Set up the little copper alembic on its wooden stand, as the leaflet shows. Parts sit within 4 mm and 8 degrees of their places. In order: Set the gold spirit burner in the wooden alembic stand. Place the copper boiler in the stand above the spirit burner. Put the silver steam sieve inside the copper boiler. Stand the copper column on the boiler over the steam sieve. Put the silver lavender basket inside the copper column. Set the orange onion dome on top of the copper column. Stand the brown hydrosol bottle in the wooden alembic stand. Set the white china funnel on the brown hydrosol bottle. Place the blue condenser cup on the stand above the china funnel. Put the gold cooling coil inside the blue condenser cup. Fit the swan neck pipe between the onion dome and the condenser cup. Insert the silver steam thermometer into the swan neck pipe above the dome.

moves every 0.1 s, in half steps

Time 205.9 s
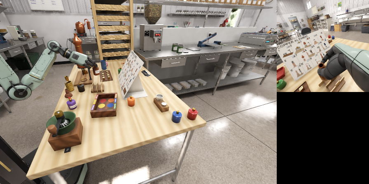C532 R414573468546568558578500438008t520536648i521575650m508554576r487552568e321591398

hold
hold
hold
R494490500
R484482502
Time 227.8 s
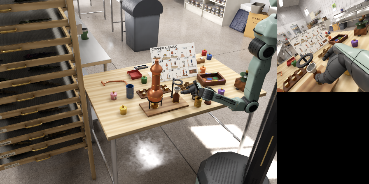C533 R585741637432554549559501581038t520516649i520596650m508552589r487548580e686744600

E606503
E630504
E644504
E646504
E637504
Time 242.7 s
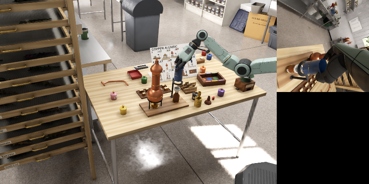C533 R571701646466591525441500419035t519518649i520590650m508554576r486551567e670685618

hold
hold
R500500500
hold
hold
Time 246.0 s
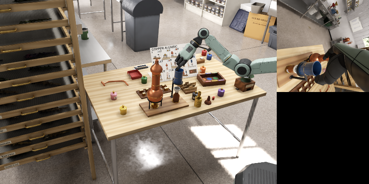C533 R572697645466591526441501419047t519511649i519601650m508552588r487548579e669684618

R502500500i500499500
R513500493t500504500i500496500
R529504483500498500500
R546512476500494500500t500504500i500496500
R555522474500492498500t500504500i500495500
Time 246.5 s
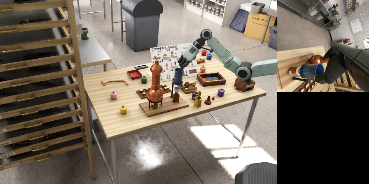C533 R578698642466590525442501418041t519514649i519598650m508553589r486548580e672691616

R559542481498492499500t500504500i500495500
R562560491498492499500t500504500
R563570497498492499500t500502500i500498500
R565572498500492498500t501506499i501493499m500500498r500500498
R567572498500492498500t500501500i500499500m500500501r500500501
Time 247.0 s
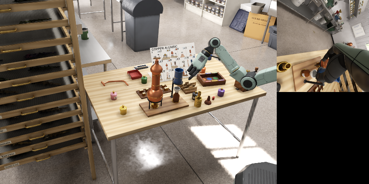C533 R595714639464591522449501414033t519520649i520591650m508553589r486549579e685708613

R565572494500492498500m500500501r500500501
R565570494500492500500r500500501
R561564495498492500500
R545556497498494499500
R526548498500496498500
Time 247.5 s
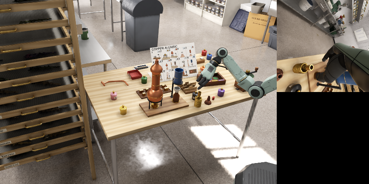C533 R611732637462591519455500411033t519520649i520592650m508553590r486548580e699722609

R510534500
R502520501
hold
hold
hold
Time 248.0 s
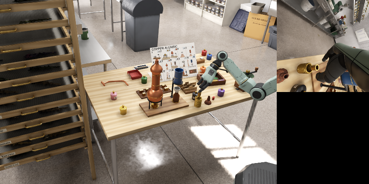C533 R613737637463591519456500410033t519520649i520592650m508553590r486548580e701724607

hold
hold
R496512501t500505500i500496500
R494526501t500506500i500494500
R494536501t500506500
R494538501t500505500i500494500
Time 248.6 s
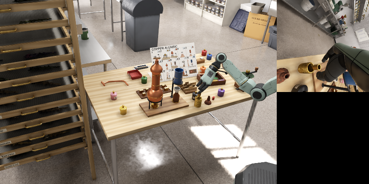C533 R612742637463591519456500410026t519525649i520587650m508553590r486548580e702724607

R498530500t500505500i500494500
R500516500t500505500i500494500
R500506500t500505500i501494500
Rt500505500i501494500
Rt500506500i501494500
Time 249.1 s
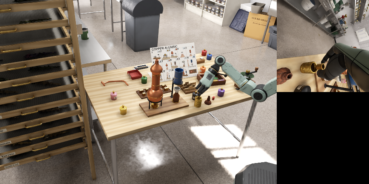C533 R611746637463591519456500410014t520532649i521578650m508553590r486548580e703725606

Rt500506500i500494500
Rt500505500i501494500
Rt500502499i500498499
Rt501506498i501495498m500500499r500500499
Rt501511497i501491497m500499496r500500496
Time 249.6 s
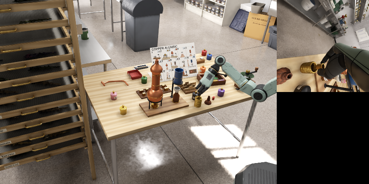C533 R611746638463591519456500410008t520536649i521574650m508553590r486548580e703725606

Rt501513497i502488497
Rm500500496r500500496
Rm500500496r500500497
Rm500500496r500500497
Rm500500496r500501497
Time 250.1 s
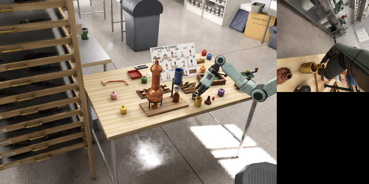C533 R611746638463591519456500410006t520537649i522573650m508552583r486549574e703725606

hold
R500498500m500500496r500501497
R500490500
R498480500m500500497r500501497
R497464503i501488496m500501498
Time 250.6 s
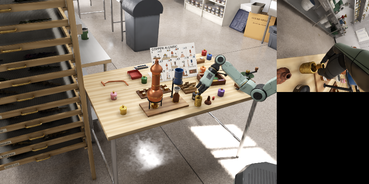C533 R611744638463591519455500410006t520537649i522573650m508552578r486550570e702725606

R493450506
R480436517m500501498r500501499
R468426529498502500500
R460418537498504500500
R458414539
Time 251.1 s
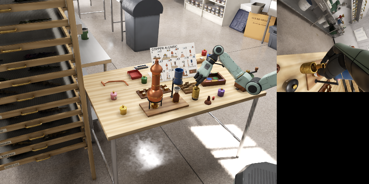C533 R604726643463591519454500411007t520537649i521573650m508554575r486551568e693714614

R458410539500502500500
R458408539500504502500
R460406537
R461406534500502500500
R463404534500502500500
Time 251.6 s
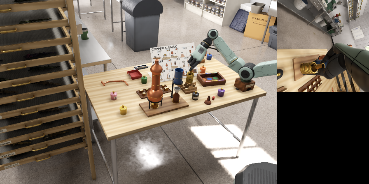C533 R593701654464591519452499412007t520537649i521573650m508554575r486551568e680692626

R467404533
R474402529
R477404524
R473416507
R467432483
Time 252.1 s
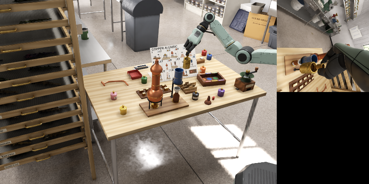C533 R585676661464591519452499412007t519537649i521573650m508554575r486551568e672667632

R452452456500496502500
R442468440500494502500
R448488441500496500500
R462506454500496500500
R479516474
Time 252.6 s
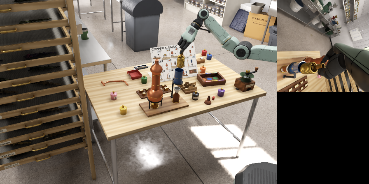C533 R572670647463591517455499410007t520537649i521573650m508554575r486551568e665657625

R492514492
hold
R502502500
hold
hold
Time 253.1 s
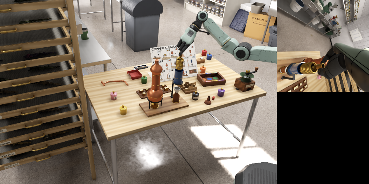C533 R571672646463591517456499410007t520537649i521573650m508554575r486551568e664659624

hold
hold
R502502500
R501506498
R501510498
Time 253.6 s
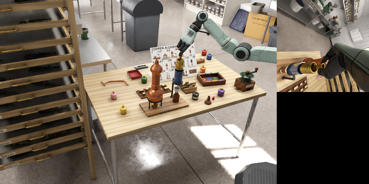C533 R571673646463591517456499410007t520537649i521573650m508554575r486551568e665660624

R502510500
R502510500
R500510500
R500510500500500498500
R502508500
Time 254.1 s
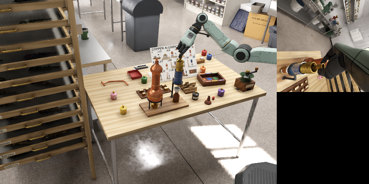C533 R571676646463591517456499410007t520537649i521573650m508554575r486551568e665662624

R502504500
R500502500
hold
hold
R501506498
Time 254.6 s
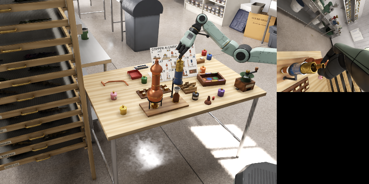C533 R571677646463591517456499410007t520537649i521573650m508554575r486551568e665662624

R501518498
R500536500500500502500
R500548500
R500556500
R500558500502500501500
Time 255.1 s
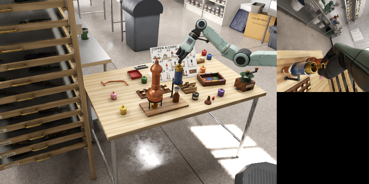C533 R571687646463591517456499410007t520537649i521573650m508554575r486551568e667670623

R500554500
R500544500
R502528500
R502514500
hold
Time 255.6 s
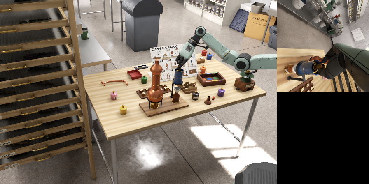C533 R571698646462591518456499410007t520537649i521573650m508554575r486551568e668677621

hold
hold
Rt501506498i501494498
R502494500t501500500i500499500
R502490500t500499500i500501500
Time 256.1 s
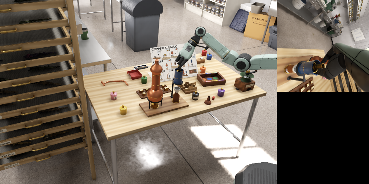C533 R571697646462591518456499410008t520536649i521573650m508554575r486551568e668677621

R503486497
R503482497t499500500i500501500
R503480497t500499500
R506476499t499496499i499504499m500500501r500500501
R507472496t500493499i499508499m500500502r500498505
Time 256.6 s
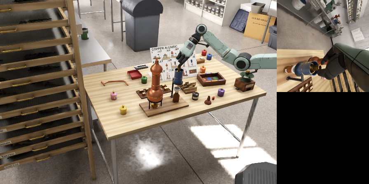C533 R572692646462591518456499410012t520533649i521576650m508554575r486551568e668675622

R505468497500502500500t500496500m500499508r500499506
R505472495500504500500m500499506r500499506
R508484490498506499500m500498509r500499506
R511500485497510497500m500498505r500498505
R512510481497514497500m500499504r500499504
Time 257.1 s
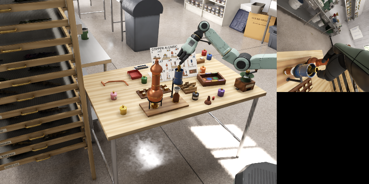C533 R574687643464591519451499413019t519529649i520583650m508551586r486549578e668677621

R511514479497516495500m500501502
R513512476497518495500
R515512476497520495500m499501502
R517514475494520493500m499501502
R517514475494520491500
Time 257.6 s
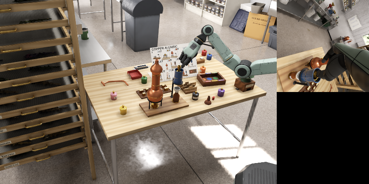C533 R579691637472594521436499423019t519529649i520584650m508552589r486549579e670687616

R516516473493520489500
R516514473493520487500
R517512475493518487500
R517508479493514489500
R517506484494510493500
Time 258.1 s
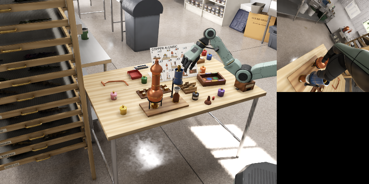C533 R584695630486597519424501435019t519529649i520584650m508552589r486549580e670692611

R512504489497504495500
R505502495
R501500498500500500500
hold
hold
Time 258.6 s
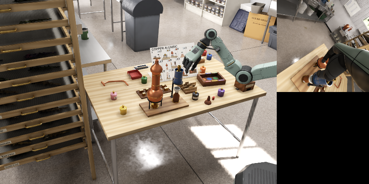C533 R586695629488598518422502437019t519529649i520584650m508552589r486549580e671693610

hold
B505500504
B515500510
B526500518
B535501524
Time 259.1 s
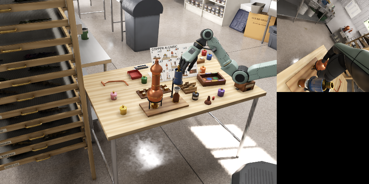C533 R576695624487598517425502434019t519529649i520584650m508552589r486549580e664693610

R492506500 B543501530
R495502497 B549501533
B554502537
B557502541
B558502540
